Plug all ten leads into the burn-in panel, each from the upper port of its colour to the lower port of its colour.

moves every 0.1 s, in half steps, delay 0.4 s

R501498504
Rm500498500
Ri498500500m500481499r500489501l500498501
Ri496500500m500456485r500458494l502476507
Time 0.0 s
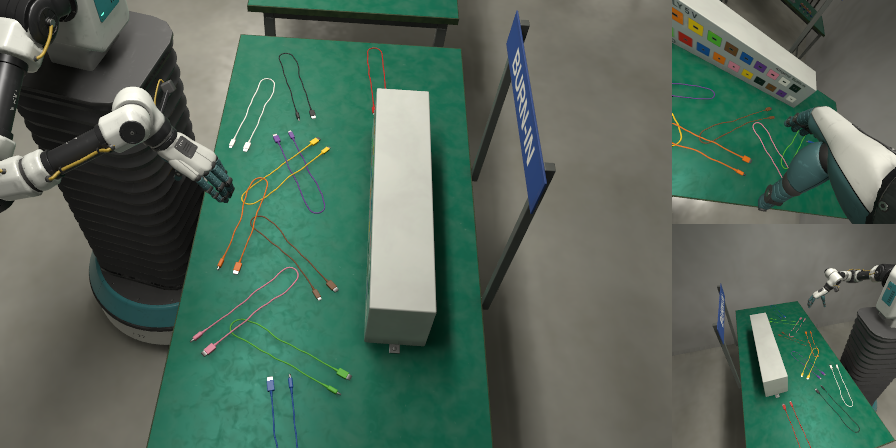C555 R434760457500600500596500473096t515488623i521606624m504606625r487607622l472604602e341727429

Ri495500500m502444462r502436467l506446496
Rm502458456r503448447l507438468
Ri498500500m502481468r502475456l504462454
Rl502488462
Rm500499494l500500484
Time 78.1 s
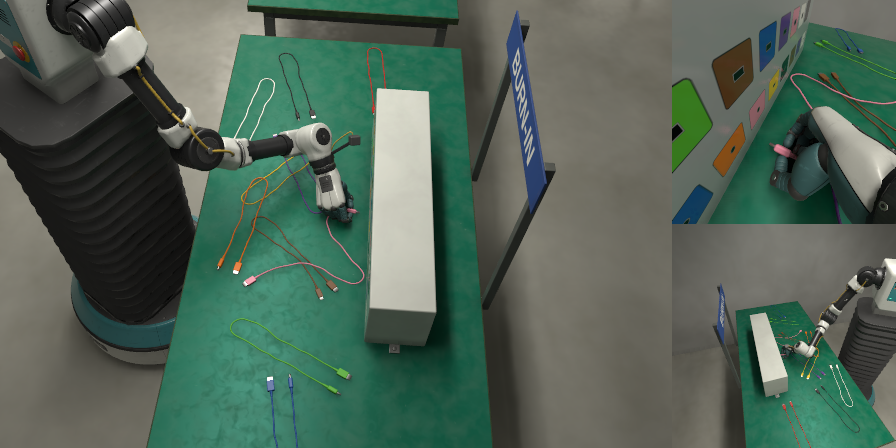C555 R517833493548588498495500400005t519532606i518561607m506543574r490540566l479539560e425767488

Rt501515493i503486493m500500497l501500497
R496502500m500500497r500500497
R496490500t501514494m500500497r500500497l501501497
R496476500m500500497
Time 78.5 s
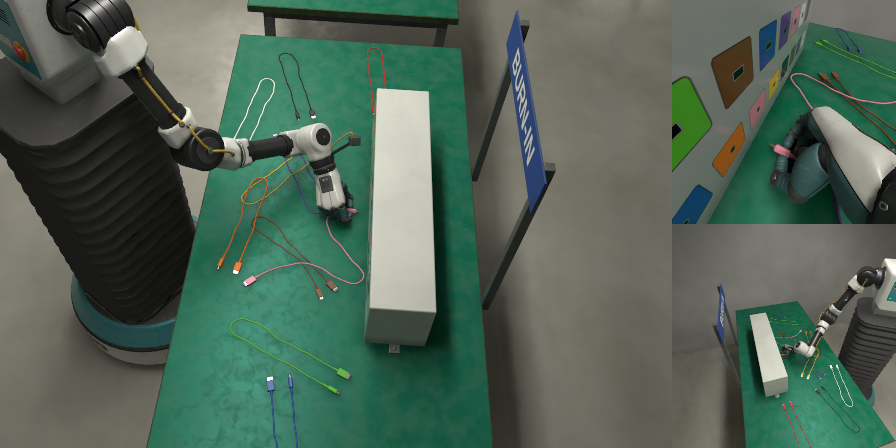C555 R517833493548588498495500400003t519533605i519558606m506543573r490540565l479539559e425767488

R498456496t500511496i502488494m500500497r500500497l500500498
R497444490t500506498i502492496m500500497l500500498
R495448478t499504499i500494497m500500497r500501497l500500498
R494462472500498502500m500500497l500501498
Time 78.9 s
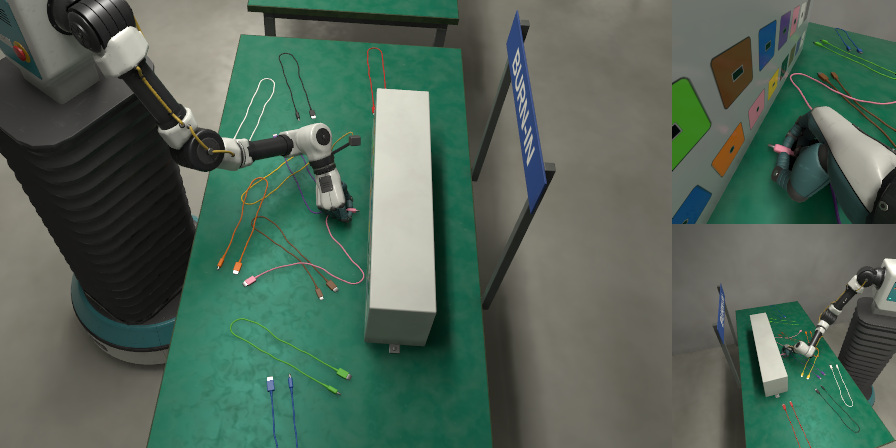C555 R516833493548588498495500400000t519537603i519556606m507544570r490540562l479539556e425767488

R495478478i500494496r500501498l500501498
Rm500501498
Rr499501499l500501499
hold
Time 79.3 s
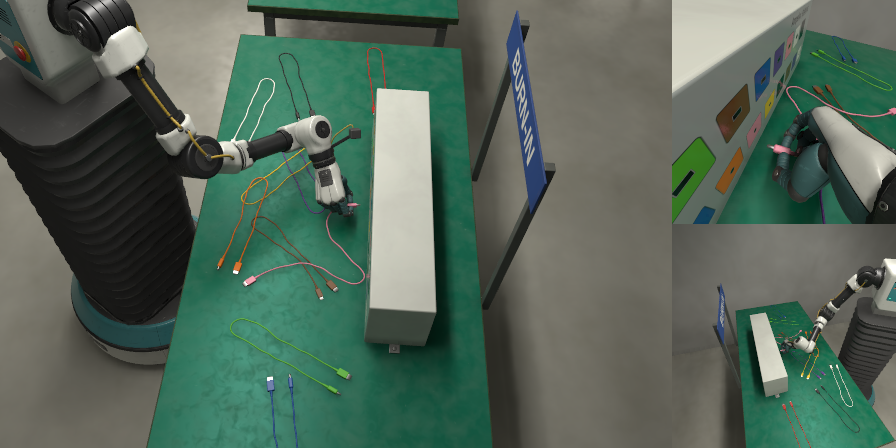C555 R516823490548588498495500400000t518537604i519557608m507544565r490541558l479540553e426764480

hold
Rr500501499
R500498502500502500500
R510498503500506500500
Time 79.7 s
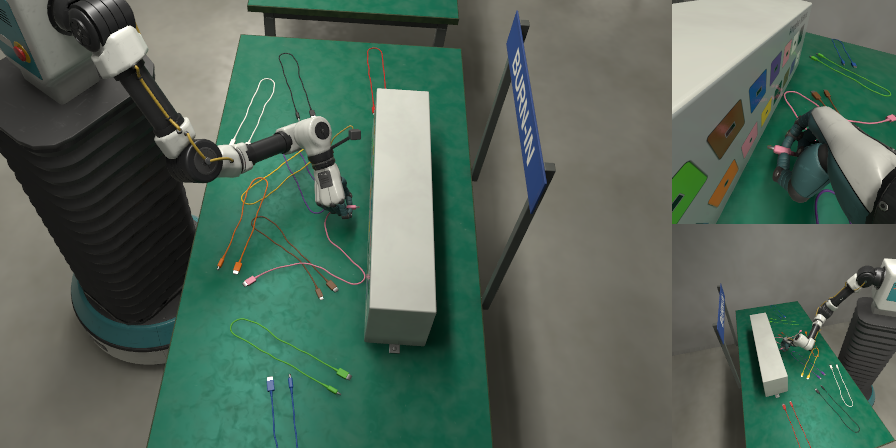C555 R516822488547588498496500400000t518537604i519557608m507544563r490542557l478541551e426762475

R520496503500510500500
R524496503500510500500
R522496501500508500500
R518498501
